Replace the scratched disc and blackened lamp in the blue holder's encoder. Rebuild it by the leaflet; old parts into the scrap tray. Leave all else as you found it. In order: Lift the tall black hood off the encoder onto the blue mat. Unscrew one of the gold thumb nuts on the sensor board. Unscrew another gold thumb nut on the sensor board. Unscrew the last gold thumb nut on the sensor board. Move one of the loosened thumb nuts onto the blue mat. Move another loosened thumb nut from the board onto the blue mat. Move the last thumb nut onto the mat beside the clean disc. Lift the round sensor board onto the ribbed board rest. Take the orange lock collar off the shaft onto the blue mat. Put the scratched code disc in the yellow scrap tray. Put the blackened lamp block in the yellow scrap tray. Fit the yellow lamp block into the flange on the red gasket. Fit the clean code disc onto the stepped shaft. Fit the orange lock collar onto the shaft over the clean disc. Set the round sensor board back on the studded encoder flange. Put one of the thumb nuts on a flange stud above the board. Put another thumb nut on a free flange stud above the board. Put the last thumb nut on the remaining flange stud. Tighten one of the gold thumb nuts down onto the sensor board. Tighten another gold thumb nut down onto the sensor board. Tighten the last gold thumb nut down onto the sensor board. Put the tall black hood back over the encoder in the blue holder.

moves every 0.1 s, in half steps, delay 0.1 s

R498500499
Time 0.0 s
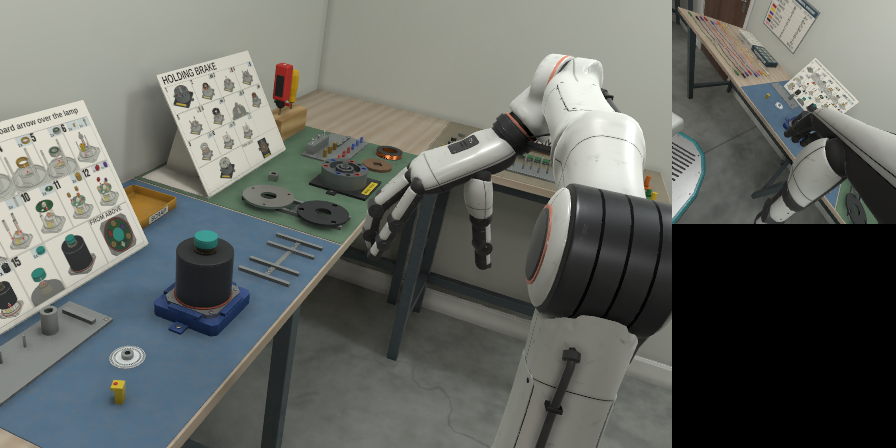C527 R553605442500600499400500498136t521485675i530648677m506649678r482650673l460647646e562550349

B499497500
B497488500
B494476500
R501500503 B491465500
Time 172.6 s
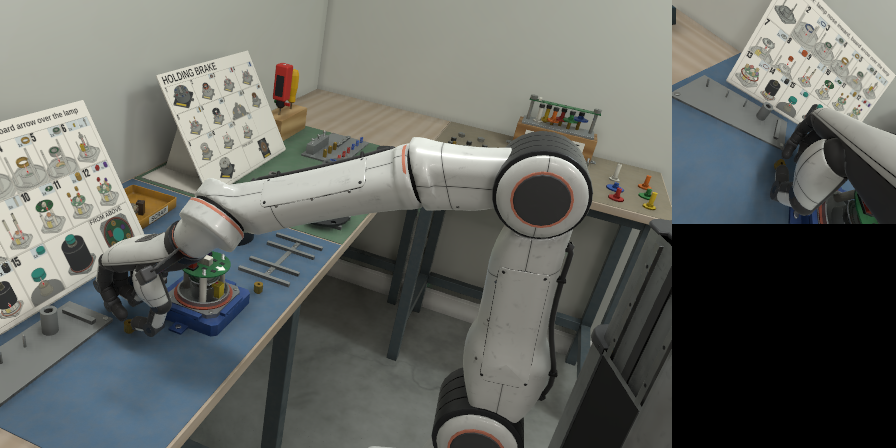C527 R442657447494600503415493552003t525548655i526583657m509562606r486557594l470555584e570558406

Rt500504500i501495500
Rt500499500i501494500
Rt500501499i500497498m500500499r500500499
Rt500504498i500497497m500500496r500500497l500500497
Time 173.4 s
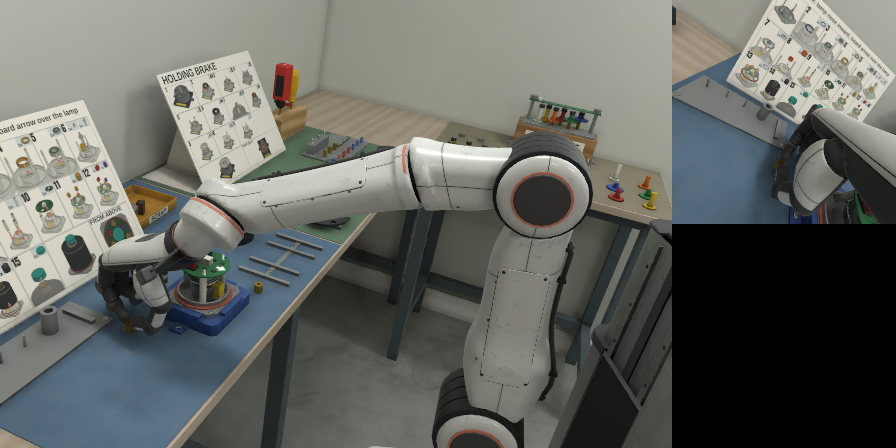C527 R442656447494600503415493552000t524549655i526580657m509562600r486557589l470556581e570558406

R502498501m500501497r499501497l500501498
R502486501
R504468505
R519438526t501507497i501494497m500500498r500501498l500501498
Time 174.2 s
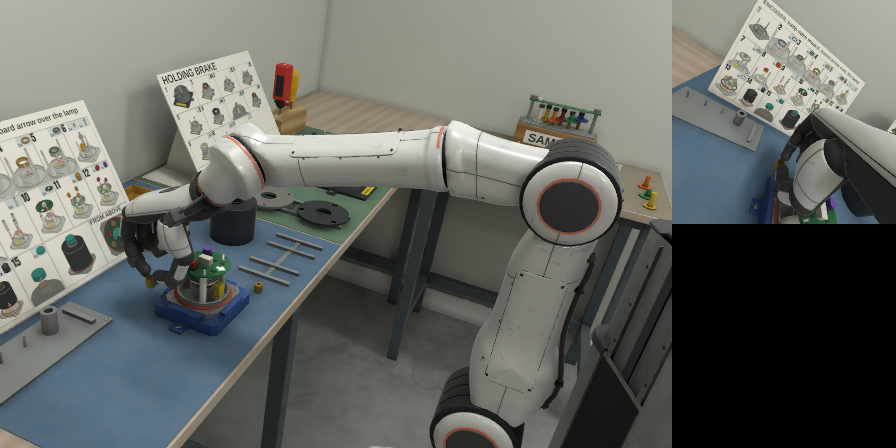C527 R450637457493600503415493552001t525549655i526579657m509563594r486559584l469558575e578558404

R549442566
R539480555501502498500m500500498r500502498
R526510537503502499500
R513518520
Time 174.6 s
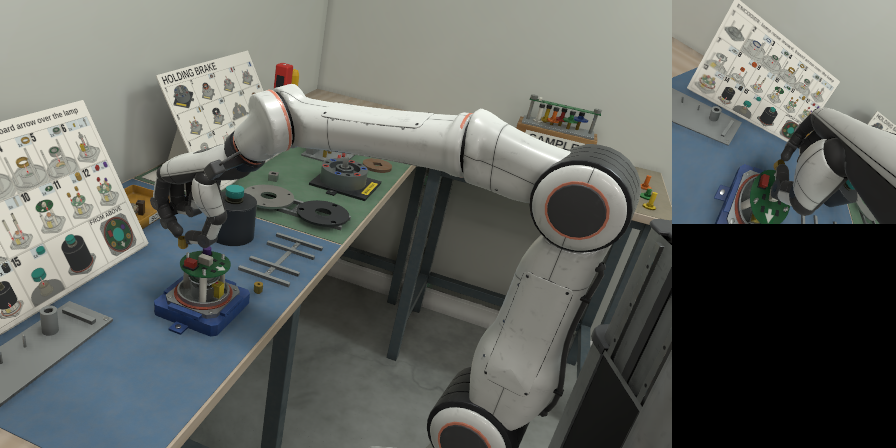C527 R459628470494600503415493552001t524549655i526580657m509564590r486560581l469559573e581558401

hold
hold
hold
hold
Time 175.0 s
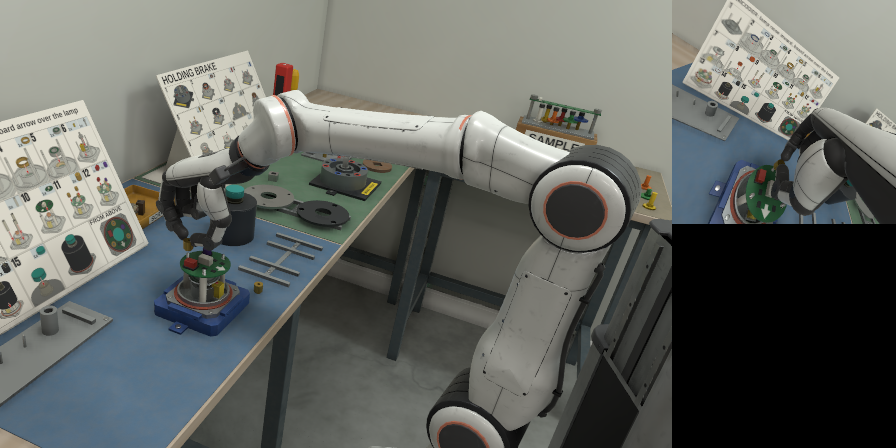C527 R460630472494600504415493552001t524549655i526580657m509564590r486561580l469559573e581558401

hold
hold
R501500498
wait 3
R499502502t501508497i501493497r499500499l501500499
R498506503t501507497i501494497
R499510502t501506497i501495497
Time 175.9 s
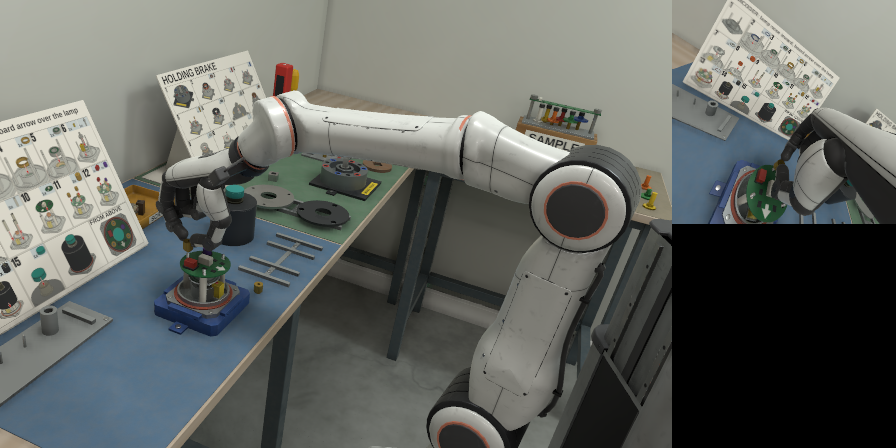C527 R460630472494600504415493552001t524549655i526580658m509564590r486561580l469559573e581558401

R500510500
R501510498t501505498l500500501
R500510500i501495498m500500501r500500501
Ri501496498l501500501
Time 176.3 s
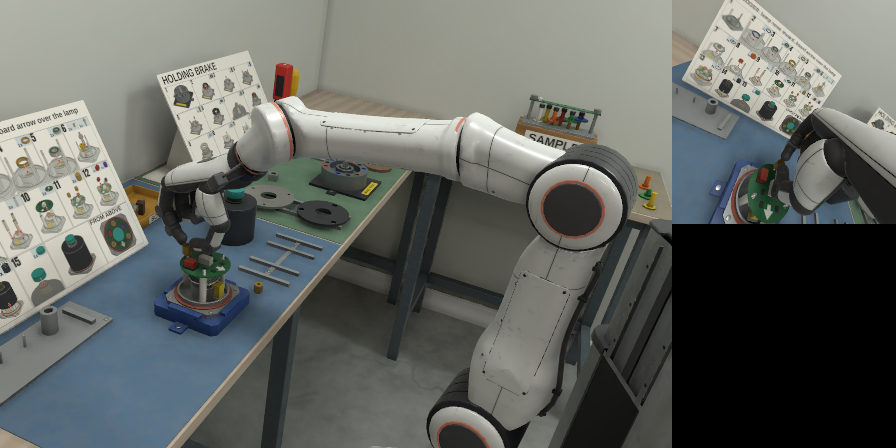C527 R459632472494600504415493552001t524550655i526580657m509564590r485561580l469559572e580558401

R500500500t501505498m500500502r500500501l501499501
Rr500499501l501499501
Rm500499502r500499501l501499502
Rt501504499i500498499r500500501l501500501
Rt500501500i500499500m500500499r500501500l500501500
Rt500499500i500501500m500501499r500501499
Rt500498500i500502500l500500499
Rt500497500i500503500
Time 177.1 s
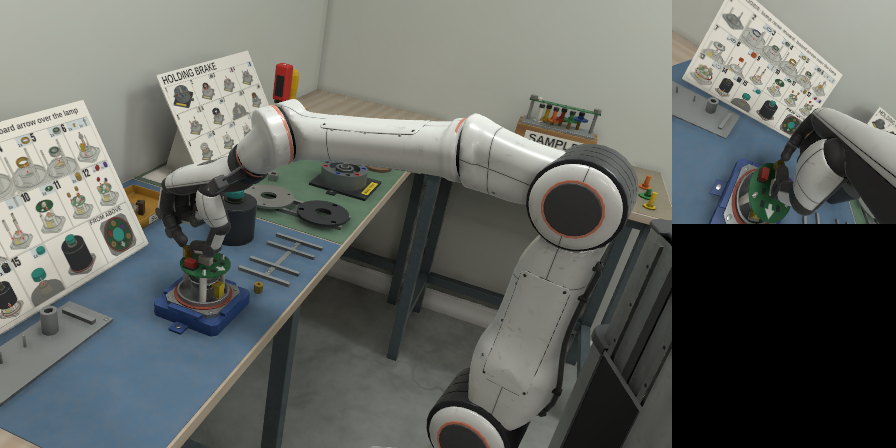C527 R459633472494600504415493552001t524549655i526579657m509563591r486561582l469559574e580558401

Rt500497500i499503500
Rt500497500i499506500m500499504r500499503l500499502
Rt500500499m500499508r500498506l500500504
Ri500503499m499500509r500500506l501499505
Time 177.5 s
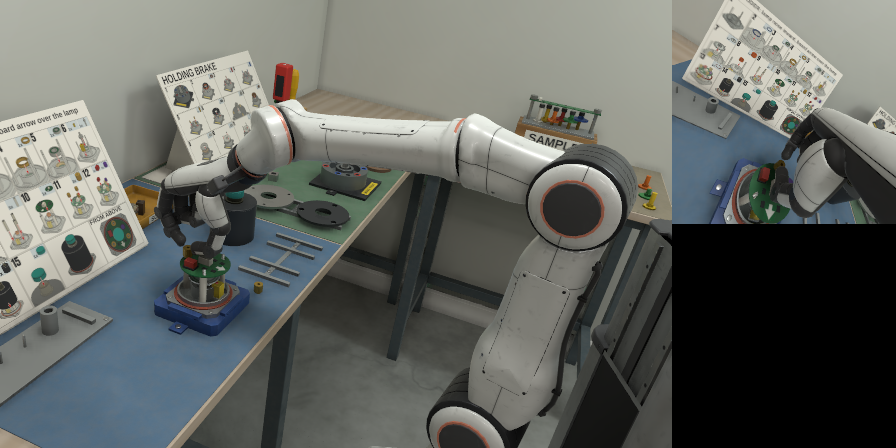C527 R459633472494600504415493552007t524545655i525584657m509563592r486560582l468558574e580558401

Rm499499508r500501505l501500505
Rt500501500r500500503l501499503
Rm500500503r500500503l500500502
Rm500500503r500499502l500500502
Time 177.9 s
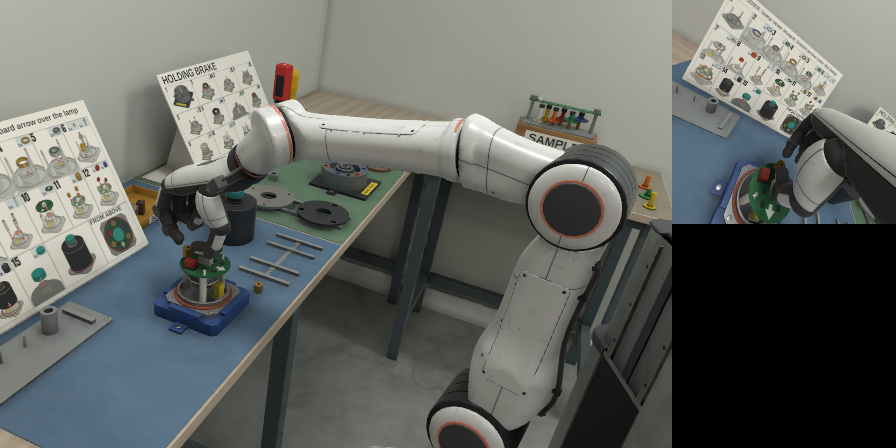C527 R459633472494600504415493552007t524546655i525587657m509561603r486560589l469557580e580558401

Rr500499502l501500502
Rr500499502
R504496500t500497500i499503500r500499502l501499501
R519476507m500501500l500499501
R540458515t500497500r500499501l500499501
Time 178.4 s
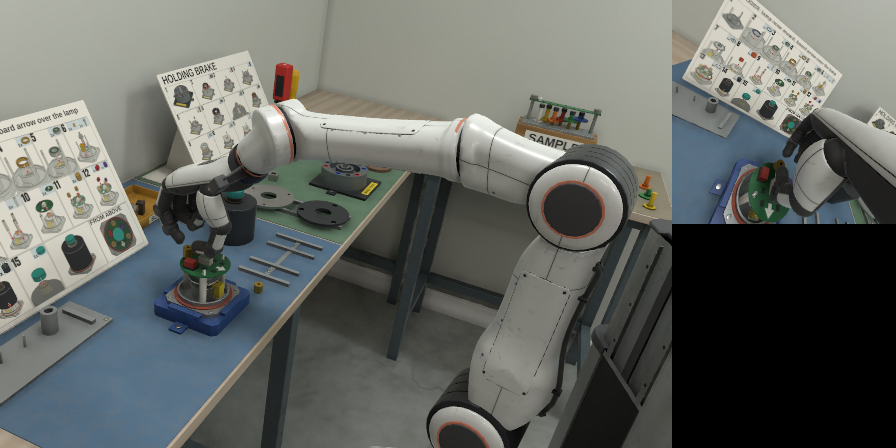C527 R460633472494600504415493552009t524545655i525589657m509561606r486558593l470556583e580558401

R572470528i500501500r500499501l501499501
R598502539
R597540541498500499500
R586566536
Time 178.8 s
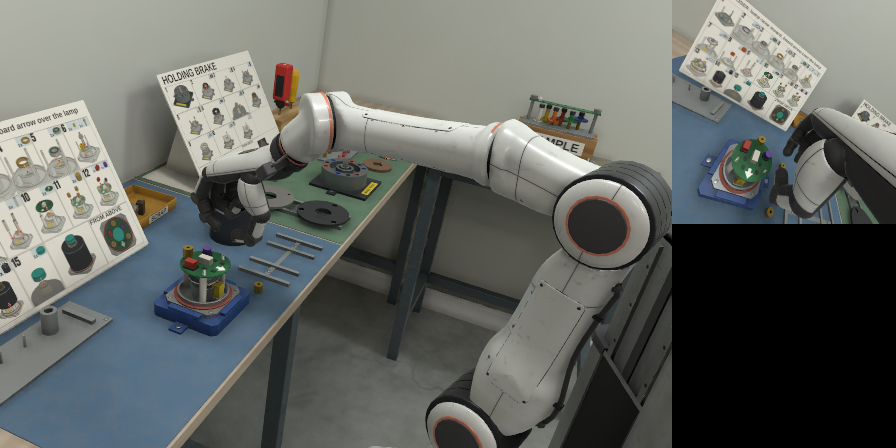C527 R477629479493600504415492552012t524543655i525590657m509562605r486557594l470555584e586560394

R573582531
R557576521
R533548511
R511518505
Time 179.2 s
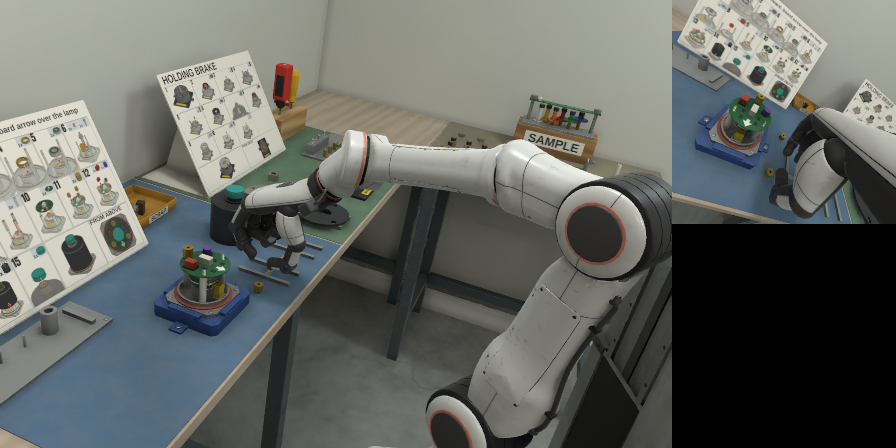C527 R491645484493600503415493552012t524543655i525590657m509562605r486557594l470555584e586560389

hold
hold
hold
R493526500
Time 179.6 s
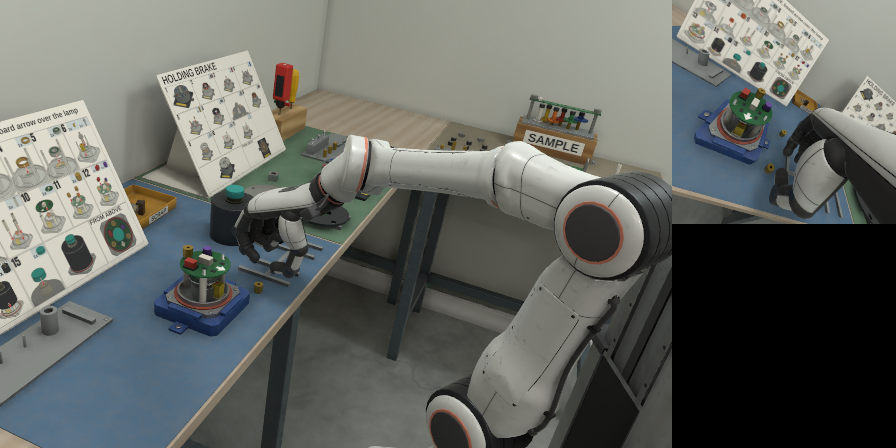C527 R491646485494600503415493552012t524543655i525590657m509562605r486557594l470555584e586560389

R488552500
R491548499
R497524501
R500512500
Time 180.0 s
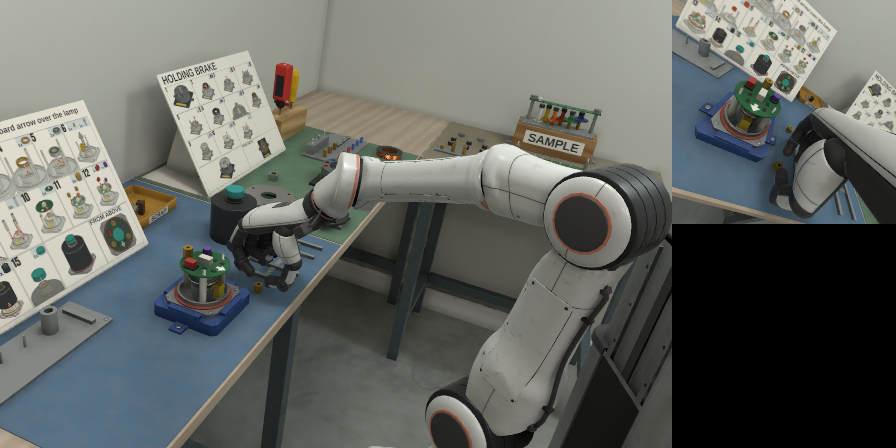C527 R490655485494600503415493552012t524543655i525590657m509562605r486557594l470555584e584559393

R500510500
R501506498
hold
R500500500
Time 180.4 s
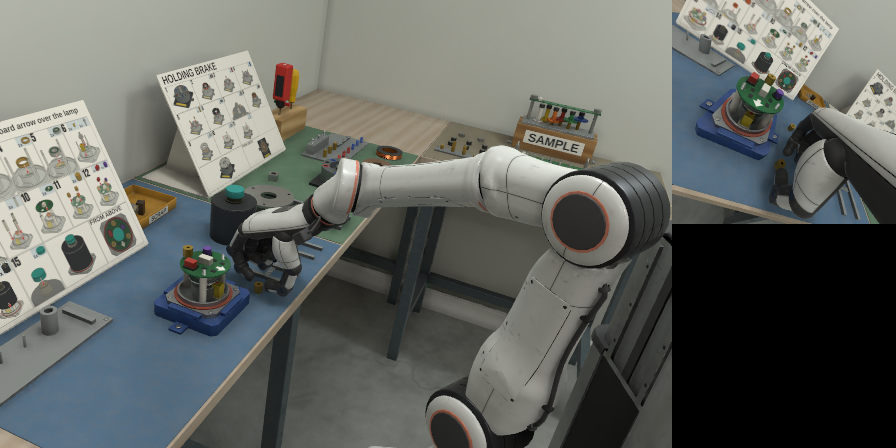C527 R490656485494600503415493552012t524543655i525590657m509562605r486557594l470555584e583559393

Rt500504500i500497500
Rt500506500i500495500
Ri500495500
Ri500495500
Rt500502500i501495500
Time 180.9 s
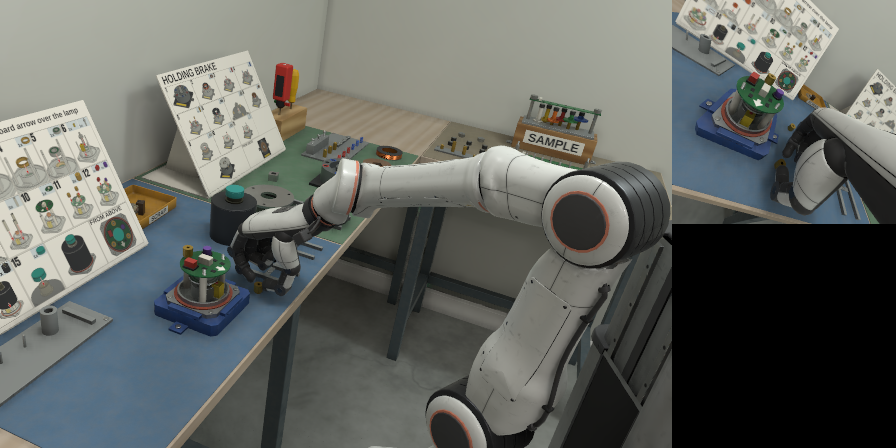C527 R490657485494600503415493552005t524548655i525586657m509562605r486557594l470555584e583559393

Rt500502500i501494500
Rt500503500i501494500
Rt500504500i500494500
Rt500501499i500498498
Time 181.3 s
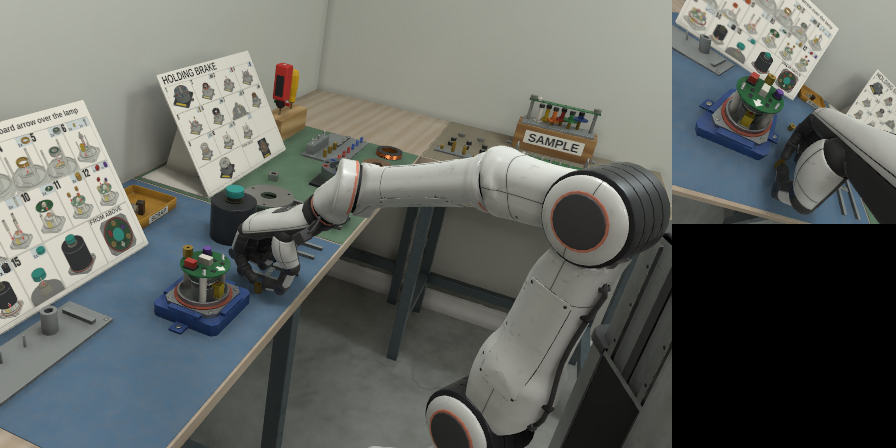C527 R490656485494600503415493552001t524550655i526581658m509562605r486557594l470555584e583559393

Rt501503498i501496497m500500497r500500497l500501498
Rt501503497m500500496r500500496l500501497
Rt501505498i501495498m500500495r500500496l501500496
Rt500506498m500500495r500500496l501501496
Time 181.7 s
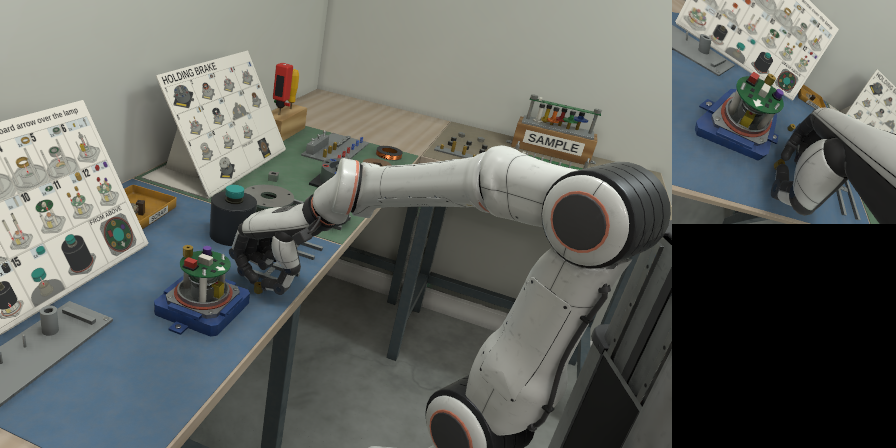C527 R490656485494600503415493552000t525549655i526580657m509562602r486557591l470556582e583559393

Rt500507498i500494498m500500496r500500496
Ri501493497m500500496r500501496l500501497
R500498500t501508497m500500496r500501496l500501497
R500486500t501508496i501492496m500500496r500501496l500501497
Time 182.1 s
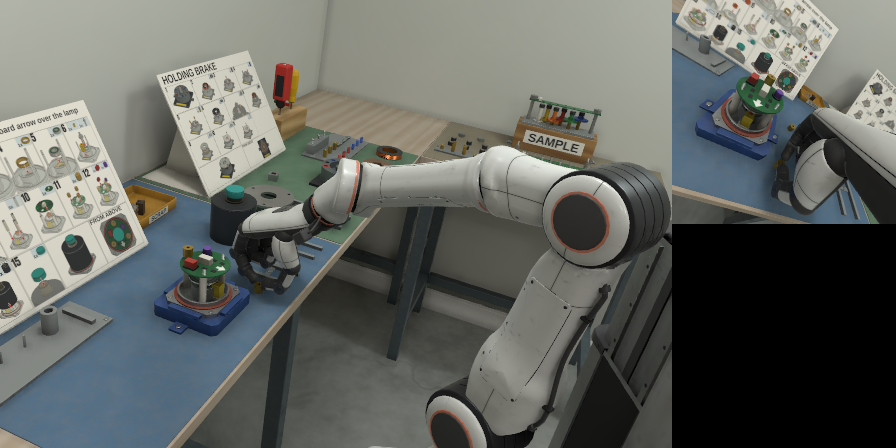C527 R490656485494600503415493552000t524550655i526580657m509562597r486557587l470557578e583559393

R498468496t501509496m500500496r499501496l500501497
R486438484t501507496i502493496m500501496l500501497
R474412470t501505498i501495498r499501497l500501498
R469398462m500501499r500502499
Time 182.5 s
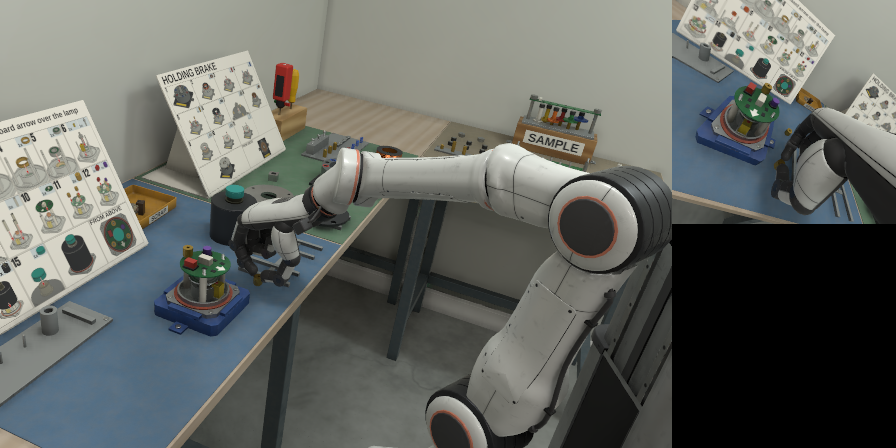C527 R488649483494600503415493552000t524550655i526580657m509563591r486558582l469559574e586560391

R466402460r500502499
R460420454t500506497i501494497m500501499r500502499
R454440446498498499500t500507497i501493496
R444470435i501492496
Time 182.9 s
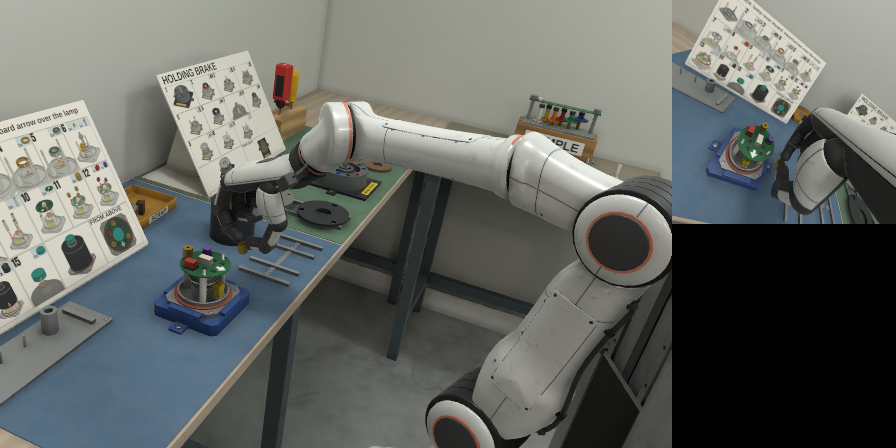C527 R481629474494600504415493553001t525550655i526580658m509564590r486560580l469559573e591561389

R439496427500498500500t501509496i502492495
R455520447
R478532475
R495524492l500500499
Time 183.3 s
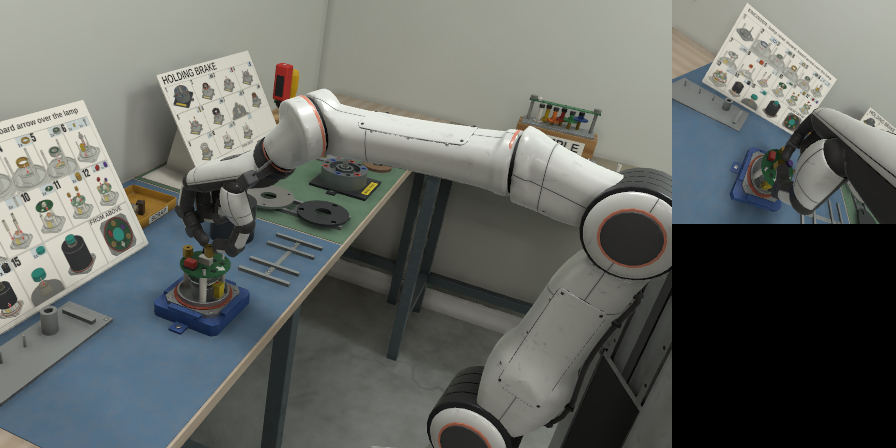C527 R470627461495600505415493552001t524550655i526580657m509564589r486561580l469559573e593561394

R498508499t501507496i501493496
Rt501508496i501492496
Rt501506497i501494497
Rt500504498i500496498l501500501
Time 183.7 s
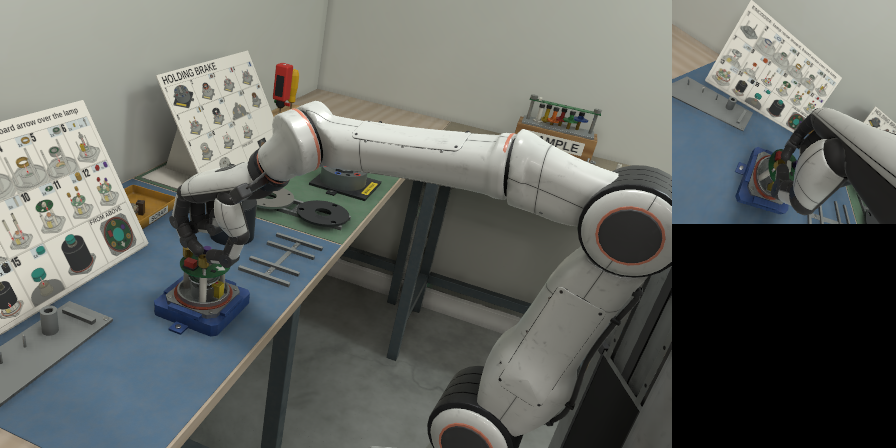C527 R469630460494600504415493552001t524550655i526580657m509564589r486561580l468559572e593561395

Ri501496498m500499502r500500501l501500502
Rr500499502
Rm500499502l501499502
hold
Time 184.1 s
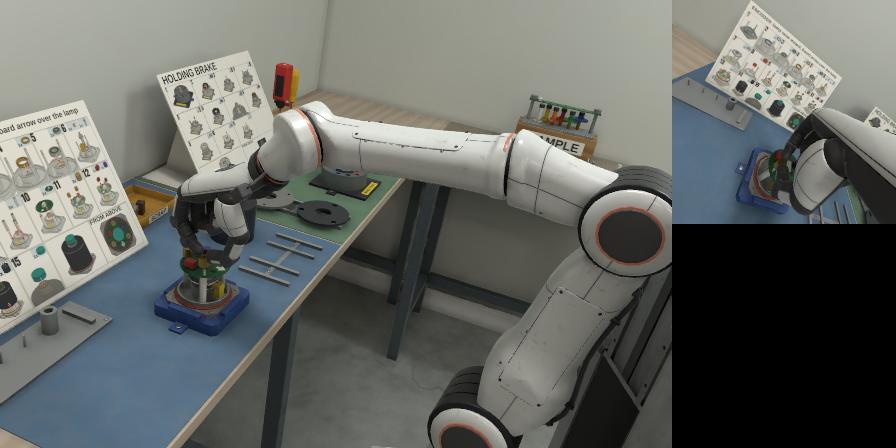C527 R469630460494600504415493552001t524550655i526580657m509563591r486561581l469559573e593561395

R502504501t500503498m500500502r500500501l501499502
R502506501i500497499m500500503r500499502
R500508500t500503499m500500503r500499503l501499502
R500510500m500499503
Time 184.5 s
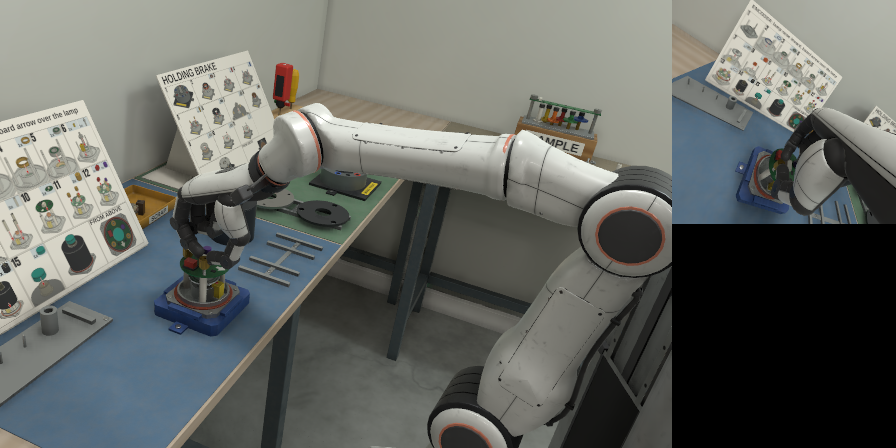C527 R469631460494600504415493552001t524550655i526580657m509563593r486560583l469558575e593561394

R501512498l500500502
R503510499
hold
R500500500
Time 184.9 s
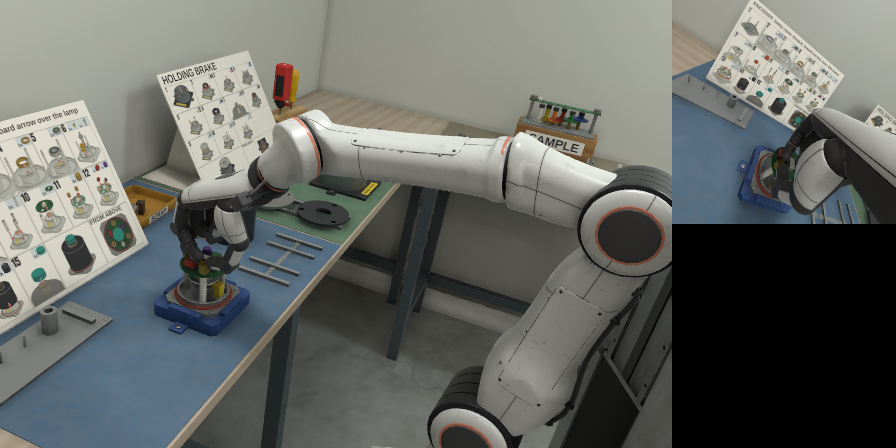C527 R469633460494600504415493552000t524550655i526580658m509562596r486559585l469557578e593561394

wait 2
Rt500501499i500498499
Rt500499500i500499500
Ri500501500
Rt500498500i500502500
Rt500497500i500503500
R500500500t500496500i499506499m500500503r500500503l500500502
Rt500499500m500501505r500498504l501498504
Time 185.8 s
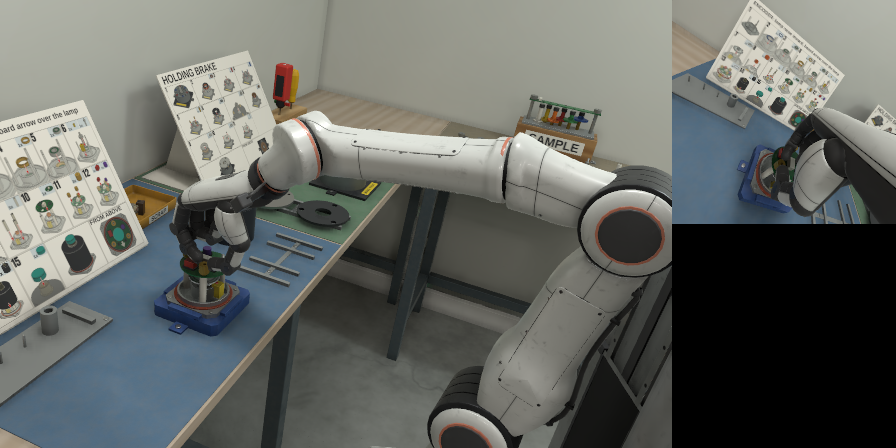C527 R469633460494600504415493552004t524547655i526583658m509562596r486559585l469557578e593561395

Rm500502505r500498506l501498504
Rm500500503l501499504
Ri500499500m500500503r500500503
Rr500500502l500500502
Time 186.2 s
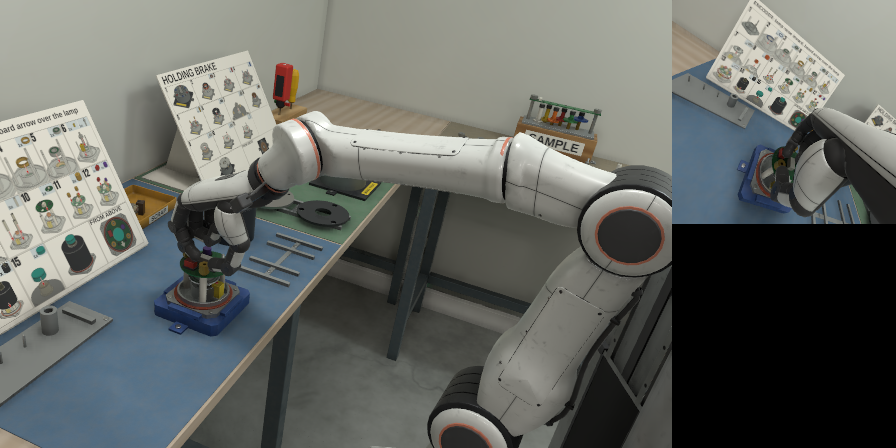C527 R469633460494600504415493552007t524547655i525587657m509562602r486557592l470555583e593561395

Rm500500503
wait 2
R501476510t501496500i500504500
R499458528
R499468570t500497500
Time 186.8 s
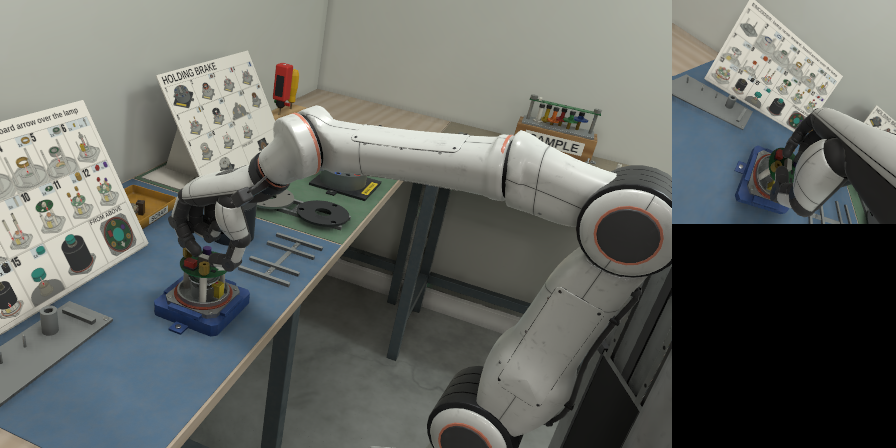C527 R469630462494600504415493552009t524545655i525589657m509562605r486557593l469555584e592561394

R497492607
R497508611498502499500
R499520593
R500546580
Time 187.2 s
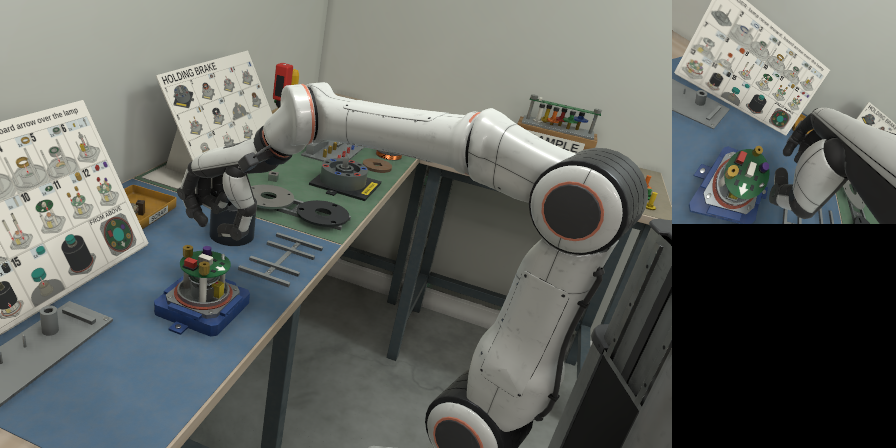C527 R468628482495600502415494552012t524543655i525591657m509562605r486557593l469555584e581558399

R500570573
R499578563
R500570549
R500542526
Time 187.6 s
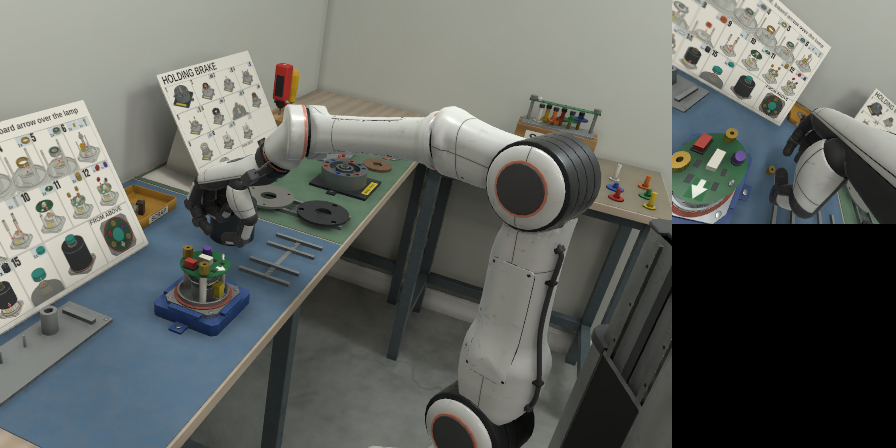C527 R468643497495600502415495552012t524543655i525591657m509562605r486557593l469555584e571558408

hold
R501500498
hold
R501500498
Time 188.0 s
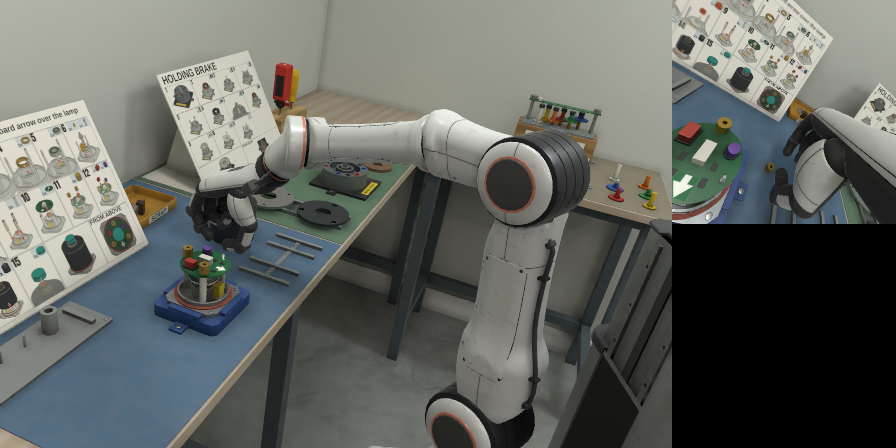C527 R468646500495600503415494552012t524543655i525591657m509562605r486557593l469555584e569558411

hold
hold
R493526500
R486552500
R488548500
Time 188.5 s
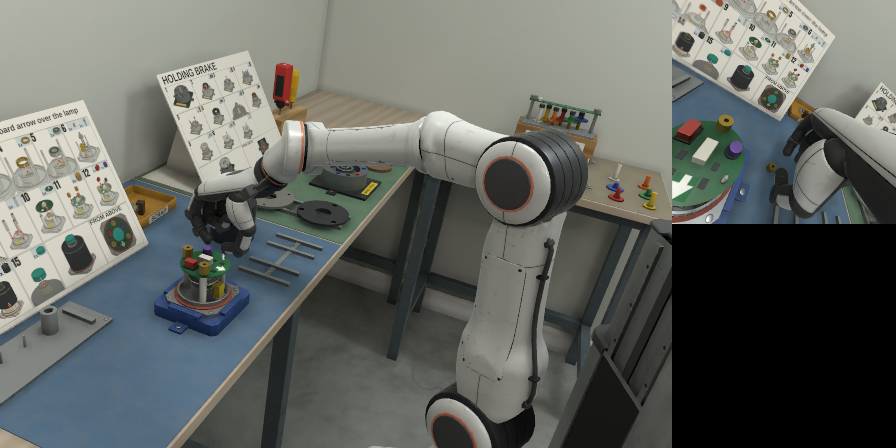C527 R467650500495600503415494552012t524543655i525591657m509562605r486557593l469555584e569559411

R498524499
R503512499
R501510498
R500506500
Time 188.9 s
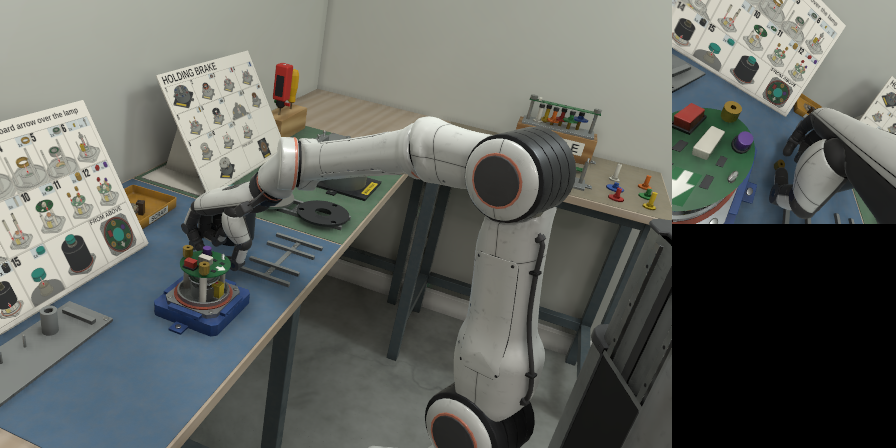C527 R466656500495600503415494552012t524543655i525591657m509562605r486557593l469555584e566559414

hold
hold
R501498498t500505500i500496500
Rt500507500i500494500
hold
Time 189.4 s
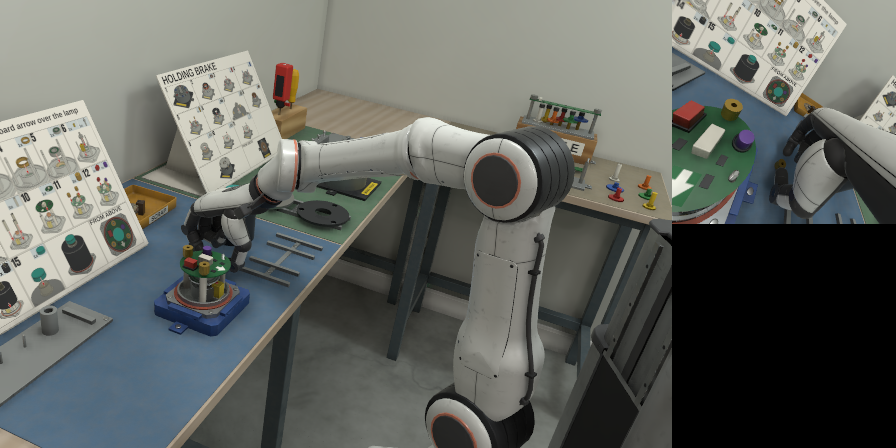C527 R466657500495600503415494552011t524544655i525590657m509562605r486557593l469555584e566559414

Ri501494500
Rt500496500i501494500
Ri501494500
Ri500494500
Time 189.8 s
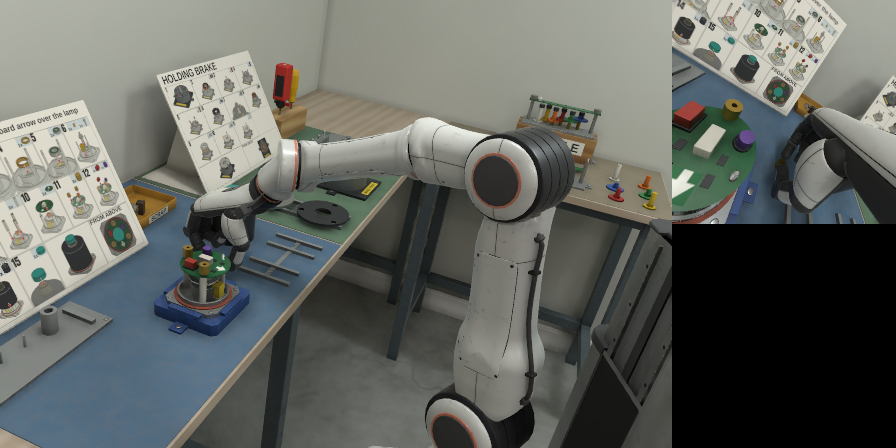C527 R466657500495600503415494552002t524549655i526582657m509562605r486557593l469555584e566559414

Rt500503499i500498498l501500500
Rt500506498i500498497m500500498r500501498l501501498
Rm500500495r500500496l501501496
Rt501505499i501496499r500500496
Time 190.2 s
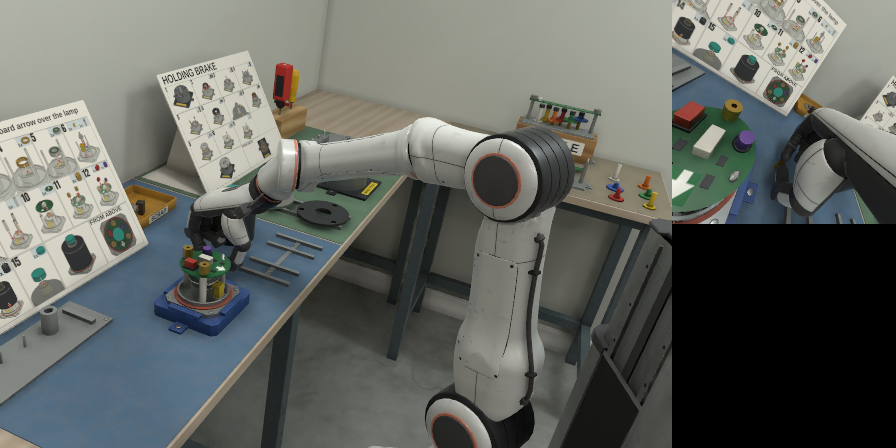C527 R466657500495600503415494552002t524548654i526579656m509562604r486557593l470555584e566559414

Rm500500495r500500496l500500496
Rt501505499i501495498m500500496r500500496l500501497
Rt501507498i501494497m500500496r500501496l500501497
Rt501507497i501493496m500500496r499501496l501501497
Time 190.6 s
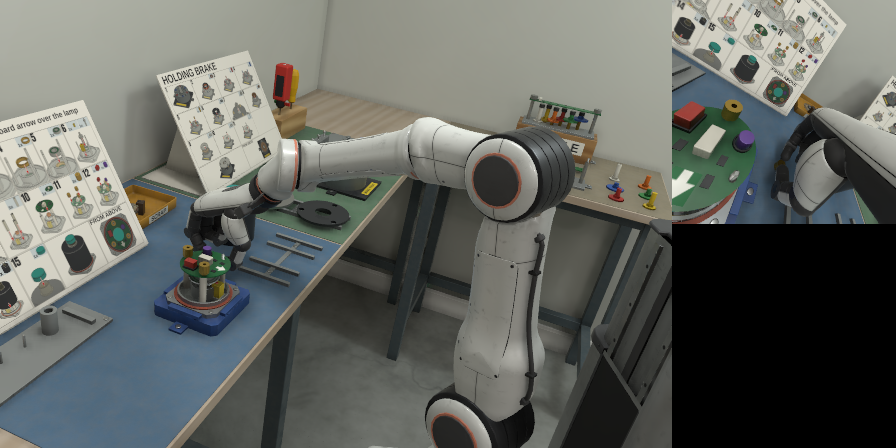C527 R466656500495600503415494552001t524548655i526579657m509562598r486557587l470557579e566559414

R501498498t501508497i501492496m500500496r499501497l500501497
R501484498m500500496r499501497l500501497
R503464492m500501496r500501497l500501497
R509432470
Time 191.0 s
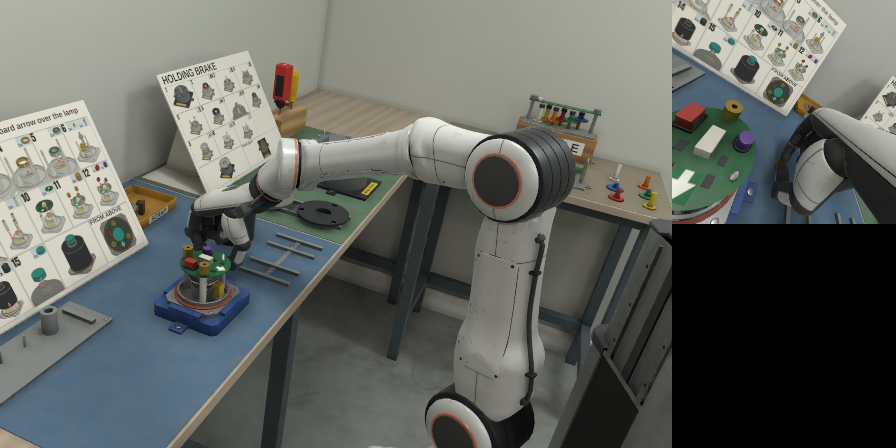C527 R466655499495600503415494552001t524548655i526579657m510562593r486558583l469558575e566559414

R517408447t501509496m500501498r500502498l500501498
R522394434
R523400429500500500500
R526420424
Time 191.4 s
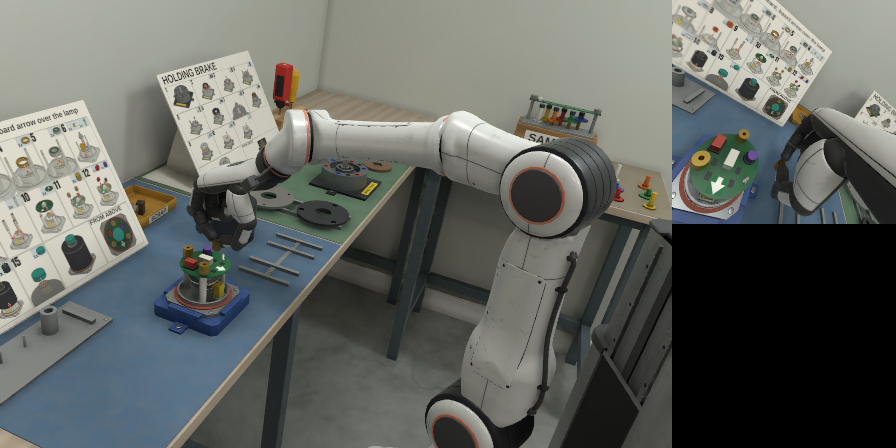C527 R469638490494600504415493552002t524548655i526579657m510564589r486560580l469559572e576558403

R525448421
R519490443498498499500
R509524470
R504528490
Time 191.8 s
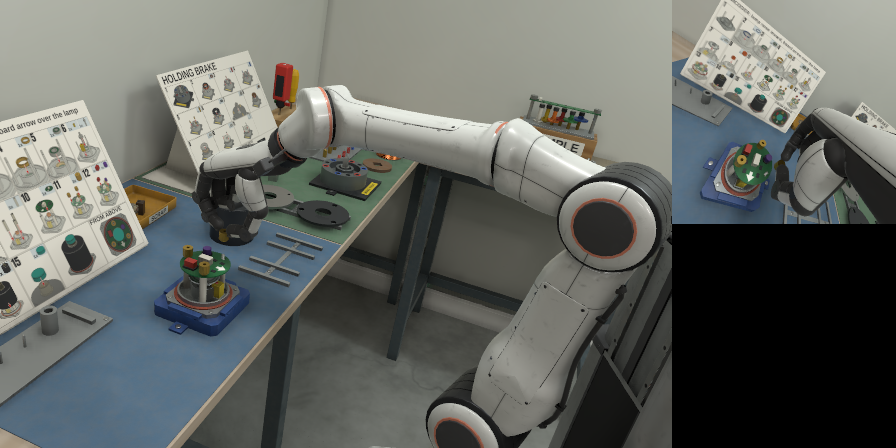C527 R474626475493600505415492552002t524548655i526579657m510564589r486560580l469559572e588560394

hold
hold
hold
hold
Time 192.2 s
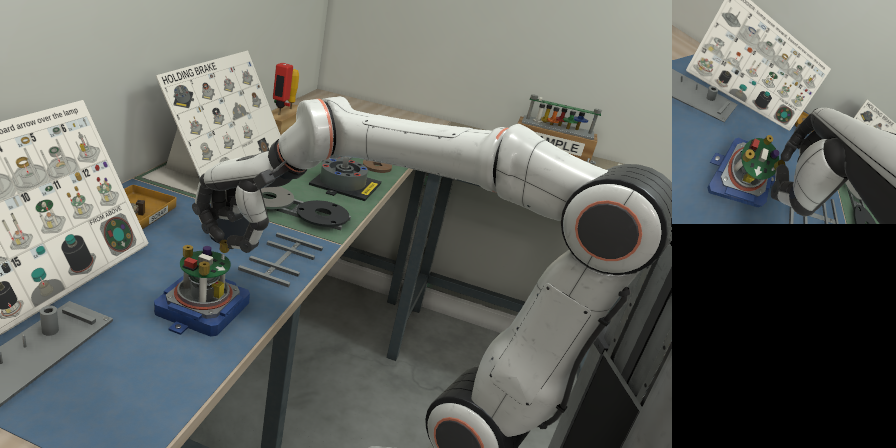C527 R474630474494600504415493552002t524548655i526579657m510564589r486560580l469559572e588560393

R497502501t501507497i501494497r500501499
R497506501
R497510501t501506498i501495498
R500512500t501505498i501496498
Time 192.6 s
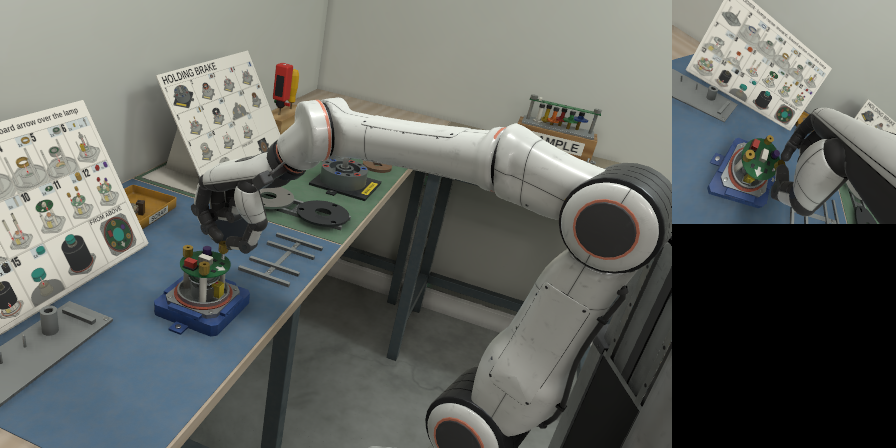C527 R474631474494600504415493552002t524549655i526579657m510564589r486561579l469559572e588560394

R500512500r499500500
R500510500m500500501r499500501l501499501
Rt500504498m500500502l501499502
Ri500497498r500499502
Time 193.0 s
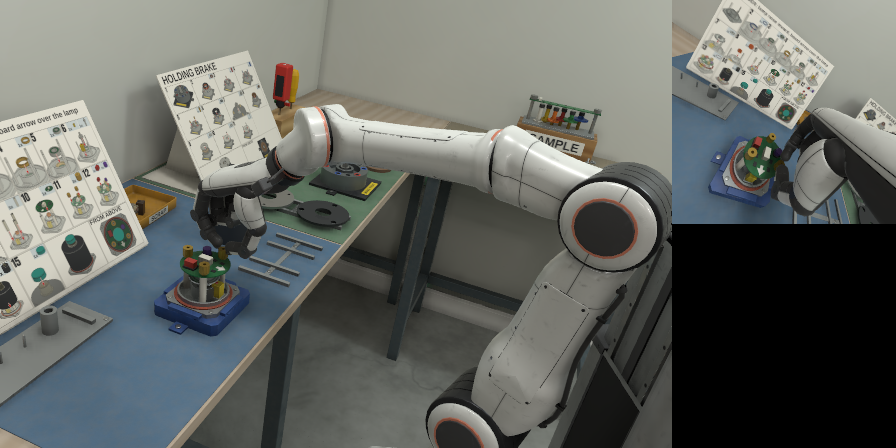C527 R474633474494600504415493552002t524548655i526579657m510564590r485561580l469559573e588560394

R500500500t500504498i500498499m500499503r500499502l501499502
Rm499499504r500499503l501499503
Rt500503499m500499502l501499502
Rt500501500i500499500m500501499r500500499l500500499
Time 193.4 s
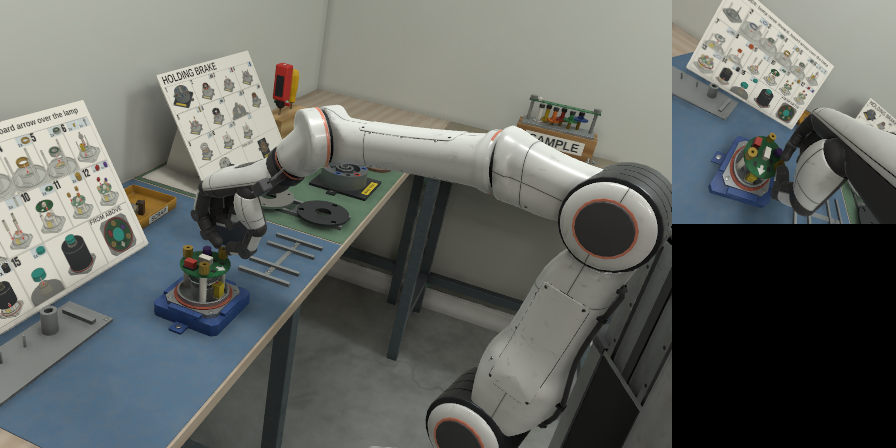C527 R474633474494600504415493552001t524548655i526579657m509563594r485559584l469558576e588560394

Rt500499500i500501500l500501498
Rt500498500m500501498
Rt500497500i500503500
Rt500496500i499507500m500500503r500499503l500499502
Rt500499500i499507500m500499507r500498506l501498505
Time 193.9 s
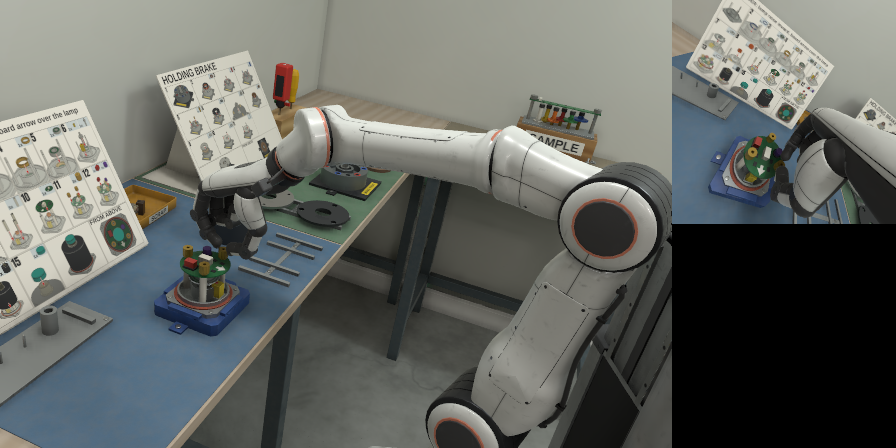C527 R474633474494600504415493552005t524546655i526581657m509564592r486559582l469558574e588560394

Rt500501500m499500508r500499505l501499505
Rr500500505l501500504
Rm500500503r500501504l500500504
Rt500501499m500500503r500500503l500500502
